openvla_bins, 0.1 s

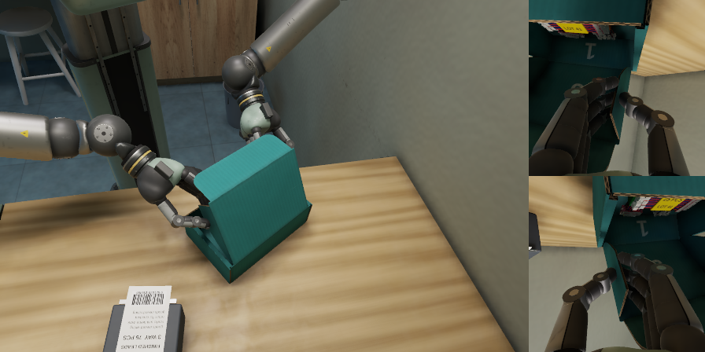R -112 81 668, 73 67 15, 52 -69 51, 0, tips 0 -8 145, 23 10 147, 0 7 147, -23 5 147. L 34 -21 767, 39 91 -10, 84 -31 44, 0, tips 0 11 144, 23 -7 148, 0 -5 146, -23 -3 145. Base. Camera 1515, 9 -63 -77

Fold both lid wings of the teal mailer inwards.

127 129 131 123 130 123 0 128 128 128 128 128 128 128 128 128 128 128 128 128 128 132 123 133 125 0 128 128 128 128 128 128 128 128 128 128 130 127 128 128 128
